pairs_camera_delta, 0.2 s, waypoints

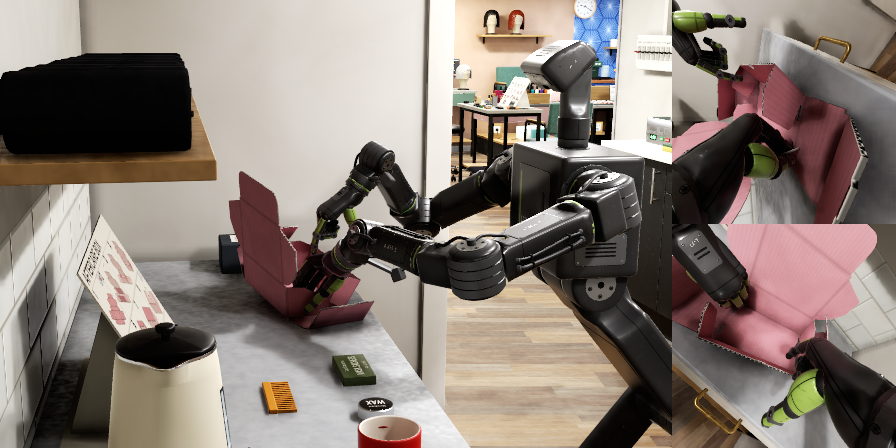R 0 54 2094, 0 96 27, -93 9 -34, 63, tips 15 -6 125, 15 100 124, 6 44 74, -10 40 66, -21 39 59. L -57 169 1905, -59 80 9, 14 21 -97, 0, tips 16 -41 125, 21 -53 126, 5 -53 125, -12 -51 121, -26 -47 108. Base. Camera 576, 0 -98 -20

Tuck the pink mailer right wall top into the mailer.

R: position x=-18 y=-14 z=-6 rotation rx=-2.0 ry=-8.5 rz=-1.1 grip=-1 thumb thumb_x=+0 thumb_y=+0 thumb_z=+0 index index_x=+0 index_y=-1 index_z=+1 middle middle_x=+0 middle_y=+0 middle_z=+0 ring ring_x=+0 ring_y=+0 ring_z=+0 little little_x=+0 little_y=+0 little_z=+1 | L: position x=-1 y=+8 z=-2 rotation rx=-0.3 ry=-0.4 rz=-0.8 thumb thumb_x=+9 thumb_y=-34 thumb_z=-18 index index_x=-2 index_y=+21 index_z=-10 middle middle_x=+0 middle_y=+4 middle_z=-2 ring ring_x=+0 ring_y=+3 ring_z=-1 little little_x=+0 little_y=+1 little_z=+0 | base forward=+0 left=+0 turn_left=+0.0
